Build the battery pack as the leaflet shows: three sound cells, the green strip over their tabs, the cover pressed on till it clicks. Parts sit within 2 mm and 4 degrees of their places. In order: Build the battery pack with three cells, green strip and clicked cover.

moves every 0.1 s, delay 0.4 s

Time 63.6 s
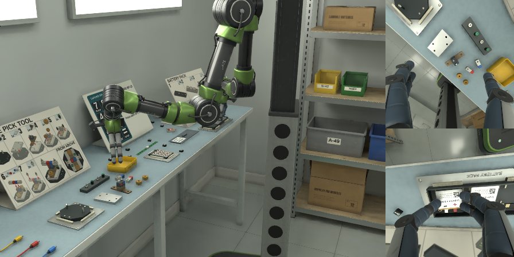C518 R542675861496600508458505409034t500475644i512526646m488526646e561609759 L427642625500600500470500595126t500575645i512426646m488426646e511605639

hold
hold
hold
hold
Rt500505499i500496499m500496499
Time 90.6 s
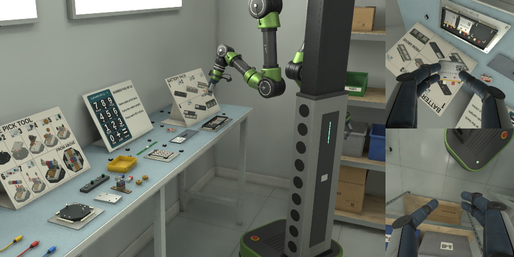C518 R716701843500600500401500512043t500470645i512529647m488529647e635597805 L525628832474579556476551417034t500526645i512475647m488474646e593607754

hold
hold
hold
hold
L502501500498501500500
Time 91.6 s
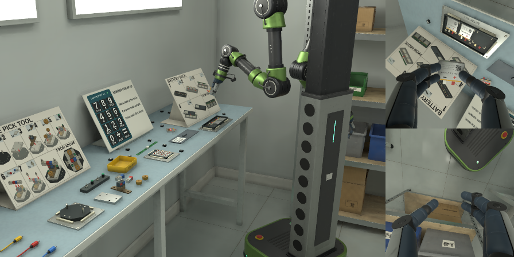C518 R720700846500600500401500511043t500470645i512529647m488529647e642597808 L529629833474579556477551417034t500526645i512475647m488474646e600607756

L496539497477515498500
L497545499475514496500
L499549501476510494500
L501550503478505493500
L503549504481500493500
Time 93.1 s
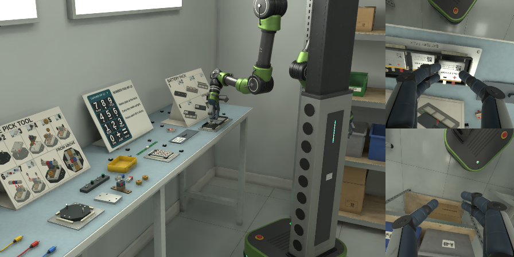C518 R720700846501600500401501511043t500470645i512529647m488529647e642597808 L528670832500600500462500408034t500526645i512475647m488474646e584608777

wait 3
L500503497500501502500
L500506496500501504500
L501509496499501506500
L502508498499501506500
L502507499
L501506499
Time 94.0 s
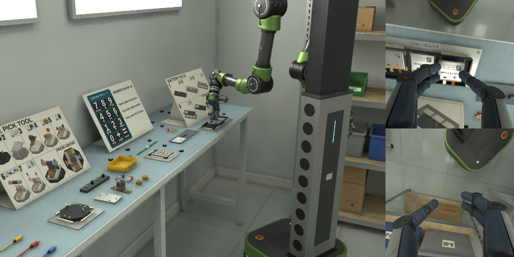C518 R720700846501600500401501511043t500470645i512529647m488529647e642597808 L528671832500600500462500407034t500526645i512475647m488474646e584608777

L503504500500500501500
L505502501
L504501501501500498500
L501502500502500495500
L499503499502500493500
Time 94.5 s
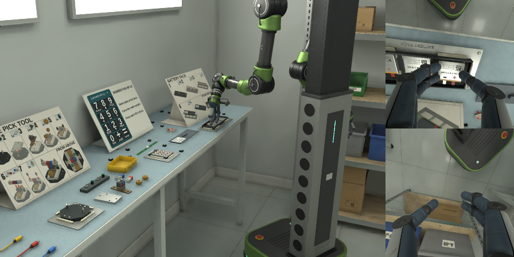C518 R720700846501600500401501511043t500470645i512529647m488529647e642597808 L528674831493600498461496408034t500526645i512475647m488474646e585608776

L498503498502500493500
hold
hold
hold
hold
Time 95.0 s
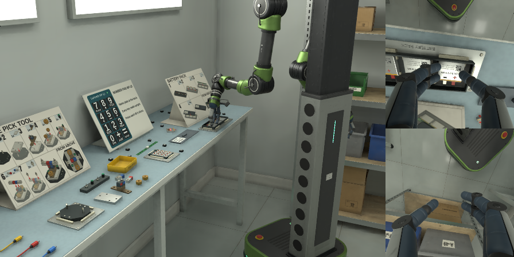C518 R720700846501600500401501511043t500470645i512529647m488529647e642597808 L529676831497600500461499408034t500526645i512475647m488475646e585608776

Lt500493498i500506498m500504499
Lt500499500i500500499m500499500
Lt500504501i500496500m500497501
Lt500505501i500496500m500496500
Lt500506501m500497500
hold
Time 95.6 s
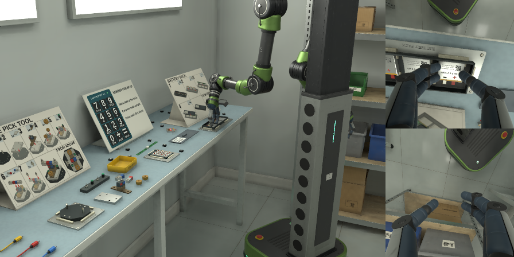C518 R720700846501600500401501511043t500470645i512529647m488529647e642597808 L529676831501600501461501408034t500526645i512475647m488474646e584608777

Lt500503500
Lt500501500
Lt500499500
hold
hold
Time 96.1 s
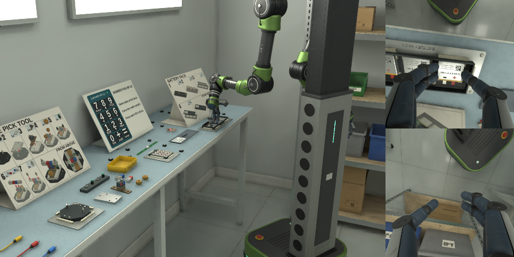C518 R720700846501600500401501511043t500470645i512529647m488529647e642597808 L529676831501600501461501408043t500531646i512471647m488471646e584608777

L501497500t500499500
L500493499
L500486499501500501500
L499481498502499502500
L497477496505497503500
L494476493507494504500t500495500i500504500m500504500
L490478489509489506500t500488500i500512500m500512500
L487482486510484507500t500488500i500512500
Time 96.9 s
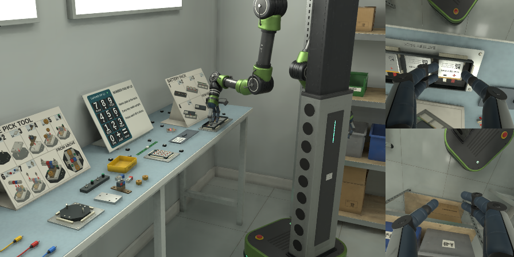C518 R720700846501600500401501511043t500470645i512529647m488529647e642597808 L528674831501600501461502408042t500530646i512471647m488471646e584608777

L483488484512478508500t500498500i500501500m500501500
L481492481513474507500t500494498i500504499m500504499
L479496480513471507500t500498500i500501500m500501500
L479497479513470507500t500493498i500506499m500505499
L479498480512469507500t500492497i500507498m500507498
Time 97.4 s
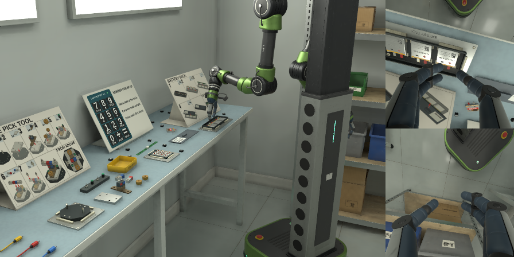C518 R720700846501600500401501511043t500470645i512529647m488529647e642597808 L524665828492599512474510404022t500520646i512481647m488480647e587609772

L479498480512469506500t500500501i500502500m500502500
L480498480511468505500t500501500
L479498480510468505500t500497500i500502500m500502500
L479498480510468504500t500502501i500499501m500500501
L480498480510468504500
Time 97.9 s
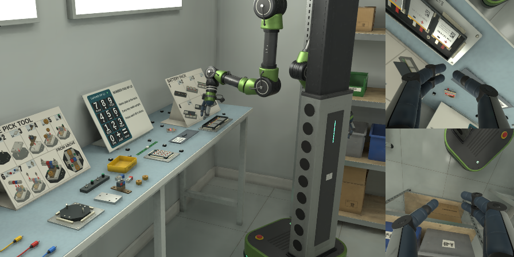C518 R720700846501600500401501511043t500470645i512529647m488529647e642597808 L515663820474594524514528405010t500513643i512486645m488485645e592609767

L480498480510468503500
L480499480509468503500
L480499480509468502500
L480499481508467502500
L481499481508467501500
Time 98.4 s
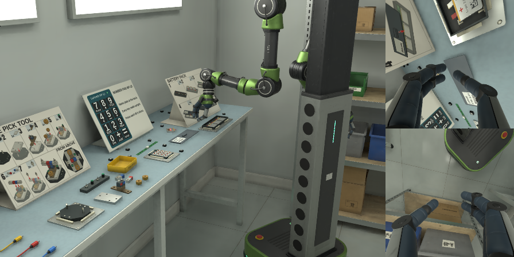C518 R720700846501600500401501511043t500470645i512529647m488529647e642597808 L505663811458588521552543426014t500516645i512485647m488485647e593609767

L481499481508467501500
L481499481509468500500
L480499481509468500500
L481499481509468500500
L481499481508467500500
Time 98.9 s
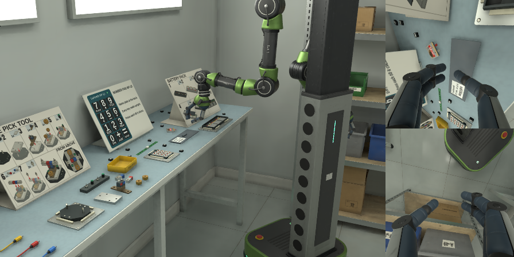C518 R720700846501600500401501511043t500470645i512529647m488529647e642597808 L496662803448585509578552464015t500516645i512485647m488484647e591609768

L481499481508467500500
L481499481508467500500
L480499481509468500500
L480499481509468500500
L480499480509468500500
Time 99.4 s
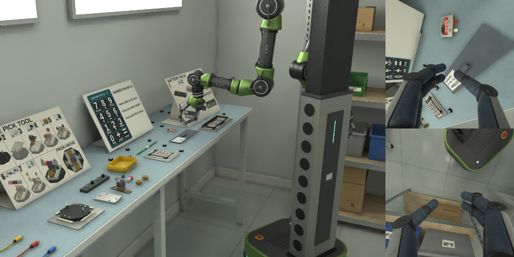C518 R720700846501600500401501511043t500470645i512529647m488529647e642597808 L488662795447584494584554511015t500516645i512485647m488484647e586609770

L481499480509467500500
L481499480509467500500
L481499481509468499500
L481499481509468499500
L481499480509468499500
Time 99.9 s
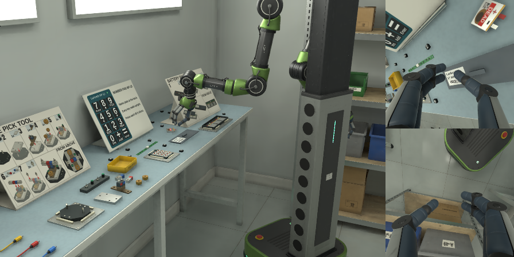C518 R720700846501600500401501511043t500470645i512529647m488529647e642597808 L480662787452586482571550551015t500516645i512485647m488484647e579608771

L481500480509468500500
L481500480509468500500
L481499480509468500500
L482499480509467499500
L482499479509467500500
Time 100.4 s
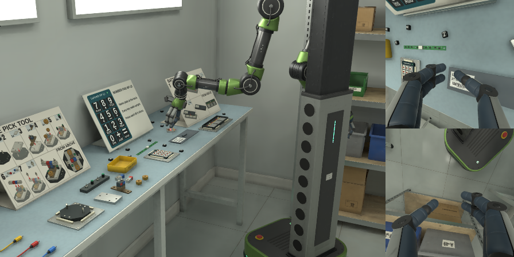C518 R719700846501600500401501511043t500470645i512529647m488529647e642597808 L471663778466590473534539586015t500516645i512485647m488484647e571607771

L482500479509468500500
L482500479510468500500
L481499479510468500500
L482499479510468500500
L482499479510468500500
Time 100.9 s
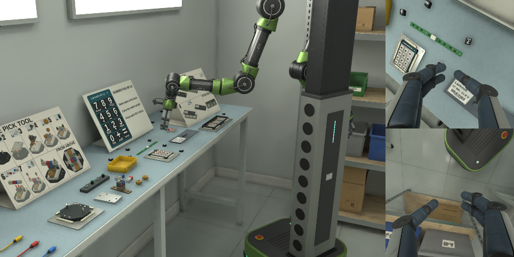C518 R719700846501600500401501511043t500470645i512529647m488529647e642597808 L464663770480594472494528596015t500516645i512485647m488484647e562605769

L482500479510468500500
L482500479510468500500
L483500479510469500500
L483501479510470500500
L485503481509472501500
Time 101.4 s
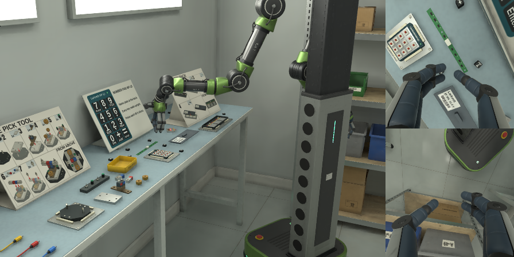C518 R719700846501600500401501511043t500470645i512529647m488529647e642597808 L455664760493598480446513583015t500516645i512485647m488484647e555602766

L487506483508476501500
L490507487507481501500
L493508490505486501500
L496507494503491501500
L499506497
